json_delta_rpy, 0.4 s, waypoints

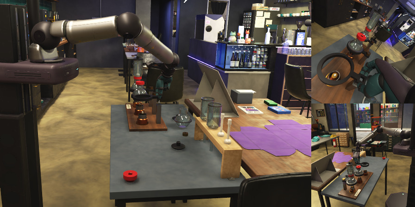R 518 334 171, -10 -2 -100, -20 98 0, 24, tips 15 29 123, 23 68 125, 6 68 124, -10 43 56, -22 42 51. Base. Camera 598 -1229 544, -6 96 -26, 100 7 3

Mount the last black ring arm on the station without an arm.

{"arm": {"position": {"x": 0.4, "y": -0.8, "z": -5.4}, "rotation": {"roll": -0.5, "pitch": 2.1, "yaw": -0.6}, "grip": 0.09, "thumb": {"thumb_x": 3.8, "thumb_y": 30.1, "thumb_z": -12.1}, "index": {"index_x": -1.1, "index_y": -16.2, "index_z": -5.1}, "middle": {"middle_x": -0.7, "middle_y": -14.2, "middle_z": -5.1}, "ring": {"ring_x": -0.4, "ring_y": -0.5, "ring_z": -0.4}, "little": {"little_x": 0.4, "little_y": 0.0, "little_z": -0.1}}, "base": {"forward": 0.0, "left": 0.1, "turn_left": 0.0}}
